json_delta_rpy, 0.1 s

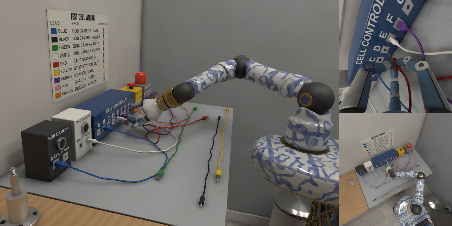R 708 42 53, 81 1 -58, -58 -1 -81, 6, tips 0 -8 141, 12 3 143, -12 4 143. Base. Camera 317 974 433, 23 -92 -32, -96 -26 7

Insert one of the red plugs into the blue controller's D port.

{"arm": {"position": {"x": 4.1, "y": 0.7, "z": -0.6}, "grip": 0.12}}
